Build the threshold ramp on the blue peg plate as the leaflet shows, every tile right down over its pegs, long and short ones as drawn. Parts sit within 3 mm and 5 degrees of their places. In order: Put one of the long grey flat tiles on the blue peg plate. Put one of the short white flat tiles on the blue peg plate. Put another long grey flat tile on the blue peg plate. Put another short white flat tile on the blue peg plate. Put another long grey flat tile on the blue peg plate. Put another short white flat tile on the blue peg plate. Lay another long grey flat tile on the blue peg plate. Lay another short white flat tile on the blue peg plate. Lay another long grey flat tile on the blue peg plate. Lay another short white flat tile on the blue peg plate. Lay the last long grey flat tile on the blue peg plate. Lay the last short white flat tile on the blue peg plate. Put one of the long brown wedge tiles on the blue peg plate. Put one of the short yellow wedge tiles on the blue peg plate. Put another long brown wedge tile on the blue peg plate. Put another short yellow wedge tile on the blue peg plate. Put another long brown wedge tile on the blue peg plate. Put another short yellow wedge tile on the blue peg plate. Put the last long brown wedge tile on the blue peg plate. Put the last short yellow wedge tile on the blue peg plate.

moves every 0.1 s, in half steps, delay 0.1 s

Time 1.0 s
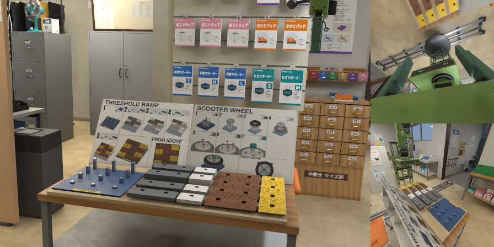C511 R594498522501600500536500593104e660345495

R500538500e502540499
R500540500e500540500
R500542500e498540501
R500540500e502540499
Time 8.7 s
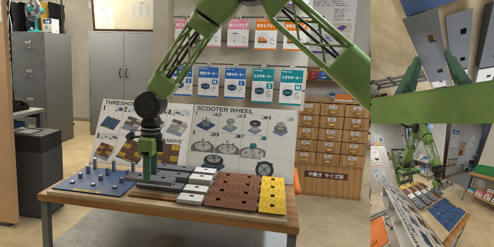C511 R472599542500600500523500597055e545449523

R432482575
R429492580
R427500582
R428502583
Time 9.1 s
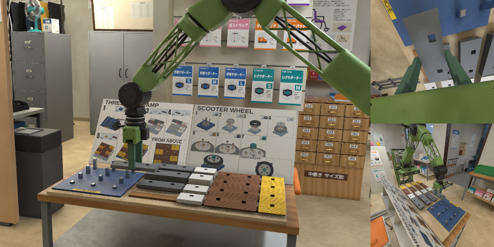C511 R456597559501600499523500597055e539458533

R427500584
R426500583
R427502582
R427502582
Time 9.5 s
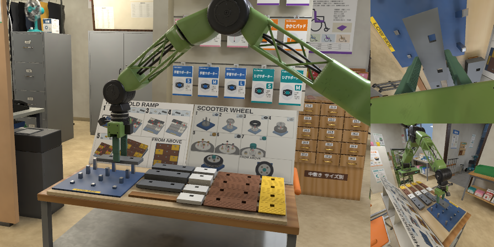C511 R440597578501600499523500597055e532474543

R429502580
R432502575
R445508559
R464512542
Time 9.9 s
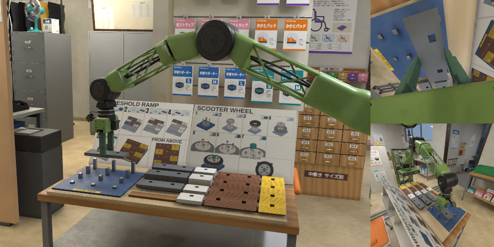C511 R426597594501600499523500597055e525493552

R481514521
R494512505
hold
R500500500
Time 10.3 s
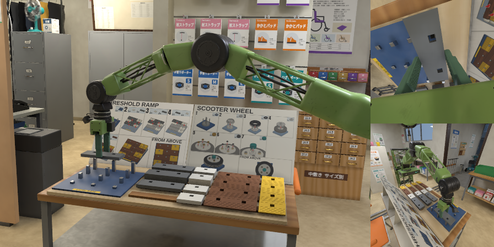C511 R423600597500600500523500597055e523498554

hold
hold
hold
R500506500
R500514500
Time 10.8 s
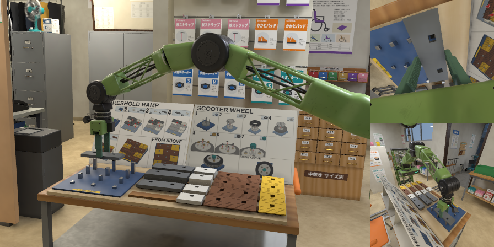C511 R423600597500600500523500597055e523498554

R500516500
R500514500
R500522500
R500534500
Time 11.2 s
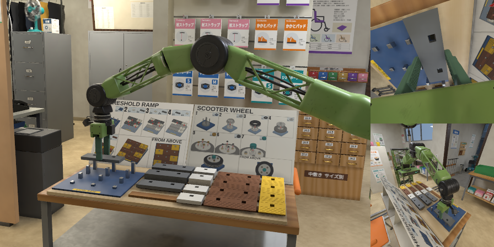C511 R423603597500600500523500597055e523500554

R500544500
R500542500
R500532500
R500520500
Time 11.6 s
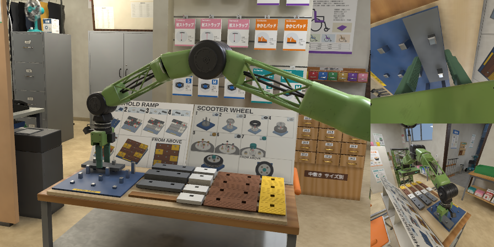C511 R423613597500600500523500597055e521505555

R500506500
hold
R500500500
hold
R500500500500500500510
R500500500500500500505
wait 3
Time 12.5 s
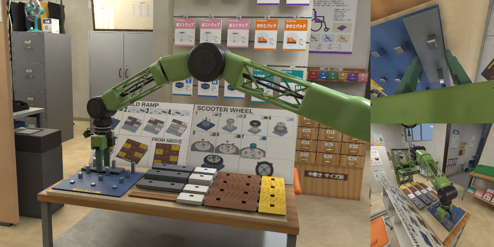C511 R423614597500600500523500597055e521505555

hold
hold
hold
R500498500
R500482500
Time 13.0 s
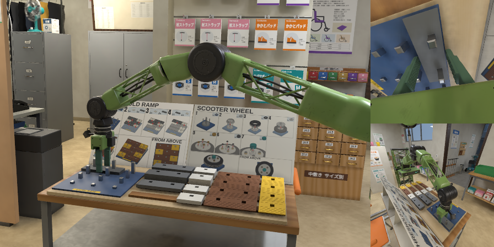C511 R423614597500600500523500597060e521505555

R502464499
R506444498
R515434496500500500510
R542446489
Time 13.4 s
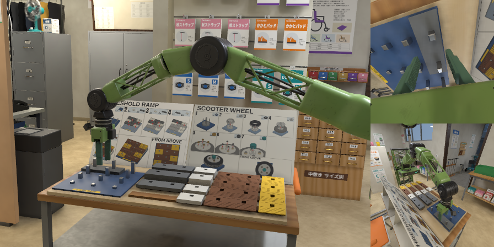C511 R425603596500600500523500597061e524497554

R571464479
R587480474
R596492472
R598500472
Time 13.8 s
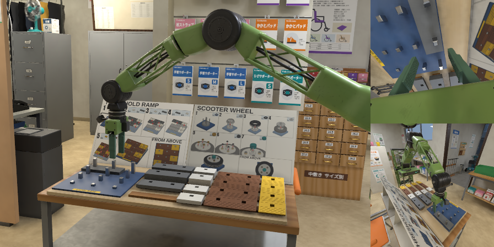C511 R443598591500600500523500597070e534475551

R600500471
R600500471
R598498472
R597498471
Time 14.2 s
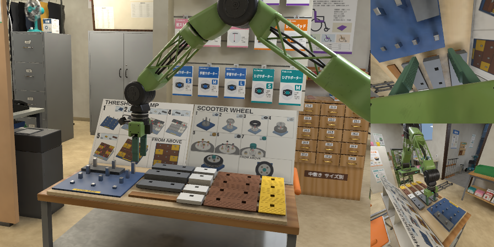C511 R465598584499600500523500597070e545459548

R597500471
R598500472
R598500472
R599500470
